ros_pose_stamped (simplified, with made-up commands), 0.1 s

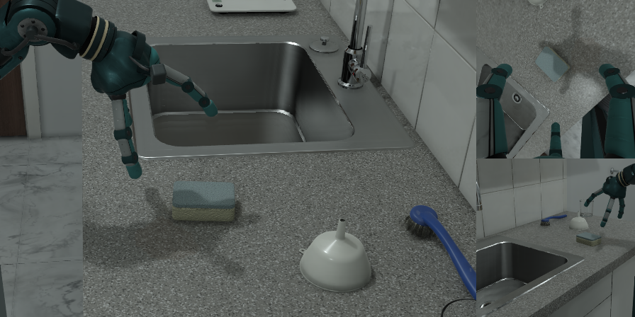R 169 410 139, -1 40 -92, 3 -92 -40, 148, tips 0 -85 152, 73 42 152, -73 42 152. Camera 1184 327 705, -84 17 -51, 17 98 5
pose: {position: {x: 0.1690, y: 0.4099, z: 0.1390}, orientation: {x: -0.979, y: -0.017, z: 0.003, w: 0.203}}
gripper: {position: 0.1478}
thumb: {thumb_x: 0.0000, thumb_y: -0.0849, thumb_z: 0.1524}
index: {index_x: 0.0735, index_y: 0.0424, index_z: 0.1522}
middle: {middle_x: -0.0731, middle_y: 0.0422, middle_z: 0.1521}

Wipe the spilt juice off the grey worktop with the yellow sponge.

finished: true
